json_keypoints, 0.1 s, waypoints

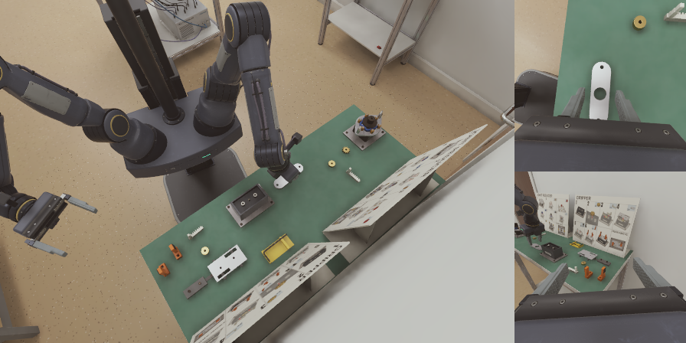R 406 -314 213, 68 71 -20, 73 -67 11, 110. L 412 291 44, -10 36 -93, 96 27 0, 51. Base. Camera 777 53 890, -43 15 -89, 41 91 -4
{"right": {"points": [324.8, -398.5, 236.6, 358.5, -269.8, 206.0, 453.8, -357.2, 220.0]}, "left": {"points": [424.9, 247.6, 155.8, 446.4, 300.3, 44.3, 378.3, 281.0, 44.6]}, "base": [0.0, 0.0, 0.000]}

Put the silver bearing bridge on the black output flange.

{"right": {"points": [324.6, -398.1, 236.7, 358.0, -269.5, 205.7, 453.5, -356.5, 220.3]}, "left": {"points": [423.5, 246.9, 153.6, 446.5, 299.9, 42.7, 378.1, 281.4, 42.3]}, "base": [0.1, -0.3, 0.000]}
